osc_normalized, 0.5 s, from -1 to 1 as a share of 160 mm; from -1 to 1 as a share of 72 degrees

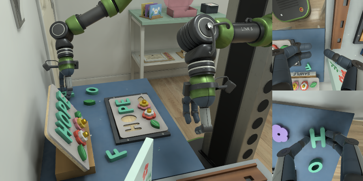R 626 -212 780, 12 0 -99, 3 -100 0, 39, tips 0 -29 145, 12 27 147, -12 28 146. L 375 290 882, 0 0 -100, 30 95 0, 27, tips 0 23 129, 12 -21 131, -12 -21 131. Base. Camera 709 667 1268, -35 -79 -50, -91 41 0

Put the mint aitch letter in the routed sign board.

[0.000, 0.000, 0.000, 0.000, 0.000, 0.000, 0.72, 0.000, 0.079, -0.029, 0.000, -0.061, -0.017, 0.000, -0.054, -0.017, 0.000, 0.000, 0.000, 0.000, 0.000, 0.000, 0.57, 0.000, 0.000, 0.000, 0.000, 0.000, 0.000, 0.000, 0.000, 0.000, 0.000, 0.000, 0.000]
